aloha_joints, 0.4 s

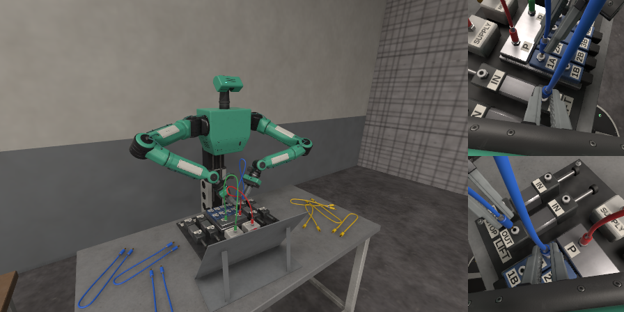R joints 84 60 -125 127 -136 24 -157, 430 -162 104, 25 58 -78, 92 -40 -1, 13. L joints 67 28 -104 120 -138 43 -151, 400 -73 107, 12 -62 -77, -98 -20 0, 13. Torso joints 789. Base. Camera 1347 -788 706, -79 53 -29, 56 83 1
[1.175, 0.485, -1.823, 2.100, -2.416, 0.755, -2.642, 0.12, 1.467, 1.041, -2.188, 2.224, -2.371, 0.411, -2.741, 0.11, 0.789, 0.000, 0.000, 0.000]

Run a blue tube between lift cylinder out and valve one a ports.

[1.140, 0.483, -1.835, 2.070, -2.450, 0.733, -2.648, 0.00, 1.420, 1.030, -2.173, 2.192, -2.407, 0.395, -2.732, 0.00, 0.789, 0.000, 0.000, 0.000]
